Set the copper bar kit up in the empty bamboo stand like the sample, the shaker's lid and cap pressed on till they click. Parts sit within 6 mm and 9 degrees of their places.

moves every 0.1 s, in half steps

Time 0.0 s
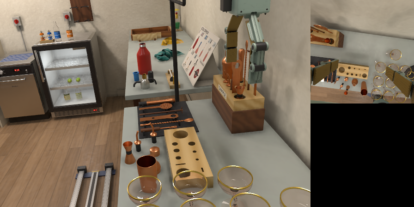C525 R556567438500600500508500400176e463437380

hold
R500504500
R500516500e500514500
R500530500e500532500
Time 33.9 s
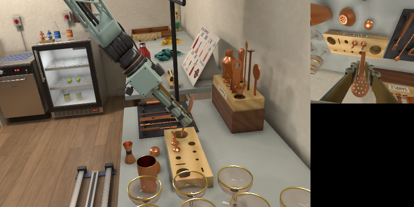C525 R516616464562578497498505600021e424459404

R523492405501498477500
R522494402501498477500
R520498401501498479500
R518500403503496480500
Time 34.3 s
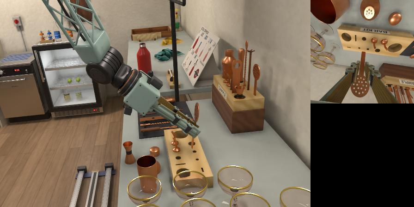C525 R520615443574567502495503600021e424455396

R515502406503496480500
R514508414504496482500
R512516432503498486500
R509522454501500490500
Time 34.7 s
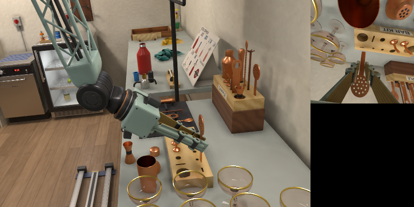C525 R523617426581558508491500600021e429455391

R503520478
R503518492
R500512500
hold
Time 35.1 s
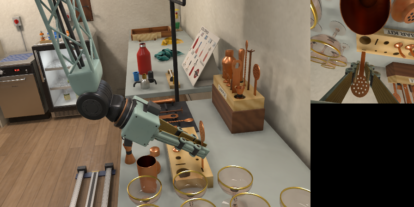C525 R523621424582557506492500600021e433458395

R500502500
hold
hold
hold
R501504498503500499500
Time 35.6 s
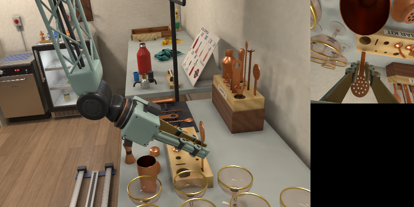C525 R523621424582557507492500600021e433458395

R501508498
R500512500
R500514500
R500512500
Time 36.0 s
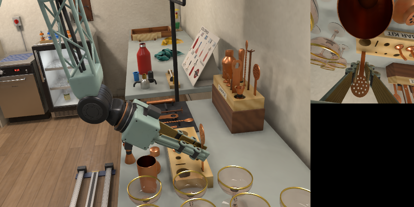C525 R523623424582557507492499600021e436460397

R500506500
hold
hold
R500510500
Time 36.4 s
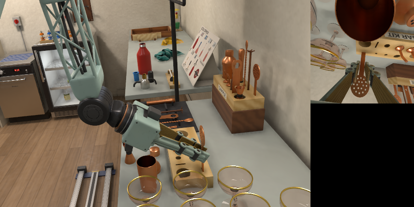C525 R523624424582557507492499600021e436461398

R500520500
R500530500
R500532500
R500526500
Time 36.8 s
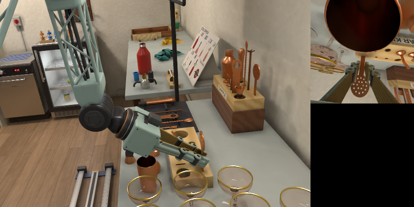C525 R523630424582557507492499600021e441465403

R500516500
R498506499
R500502500
hold
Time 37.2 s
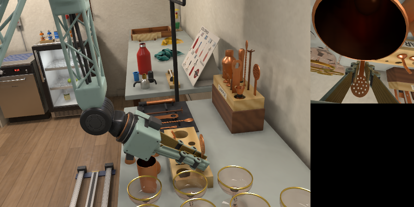C525 R523632424582557507492499600021e442467405

hold
R500502500500500500526
hold
hold
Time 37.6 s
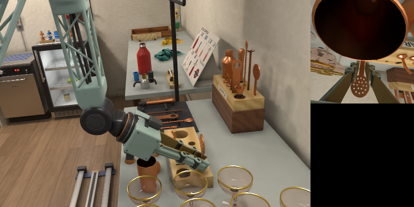C525 R523632424582557507492499600030e442467405

hold
hold
hold
R494496500500502500500
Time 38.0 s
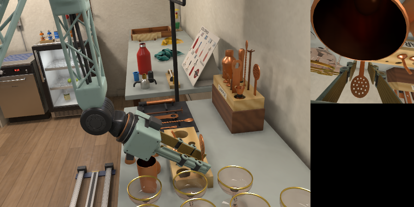C525 R523632424582557507492499600048e442467405

R484488499502504501500
R470480503503512503500
R458476507504524508500
R451476515505532510500
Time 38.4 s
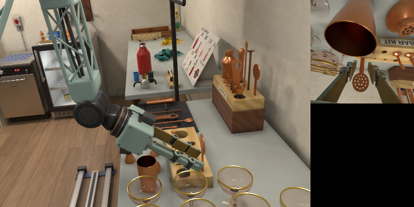C525 R517628425581559501501497600048e434463405

R452478524510536514500
R457482534514538515500
R457484540517540518500
R454488542519540519500
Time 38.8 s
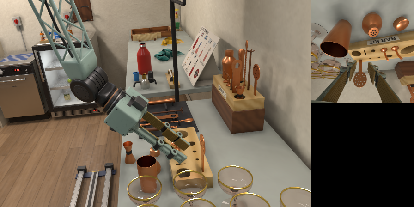C525 R507624431573567485529489595048e422459404

R451490539521540520500
R449494538522540522500
R446494537524542523500
R442496535525544525500
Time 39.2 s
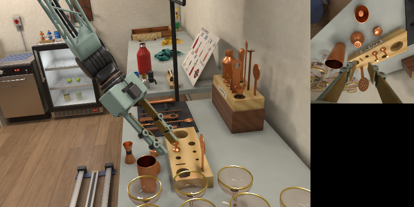C525 R496622439556579477559481579048e417456402

R435498535527544528500
R435500535528546530500
R430498538530548531500
R430500540531548534500
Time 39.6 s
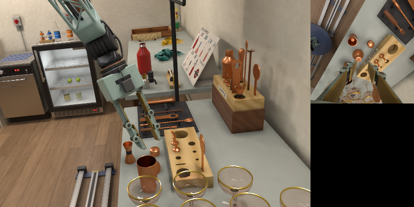C525 R482622447532592479585482550048e416454397

R428502539534548537500
R437506536533544534500
R446508530528538528500
R458508524520528522500
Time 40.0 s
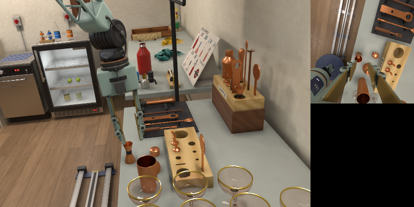C525 R467623454507600494598494517048e418452392

R476508515514518515500
R489506507
R497502501504502506500
R500500500
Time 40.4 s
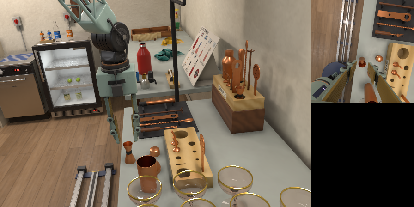C525 R464624457501600500600499509048e419452391

hold
R500502500
R500510500
R500518500
